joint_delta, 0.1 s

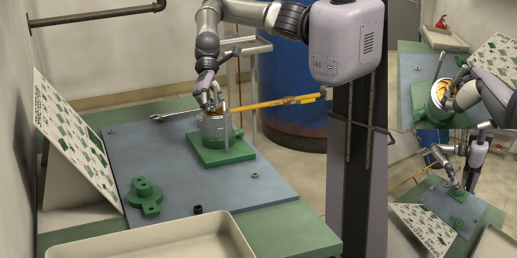R joints 121 79 54 132 84 37 -132, 423 -111 127, -10 45 -89, 97 26 2, 8, tips 16 24 91, 16 52 92, 5 38 53, -8 36 47. Torso joints 778. Base. Camera 1228 890 658, -53 -74 -41, -79 61 -8

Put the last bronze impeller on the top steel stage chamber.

R500498500498502500499492t500502500i500498499m500500500r500500500 B500500500
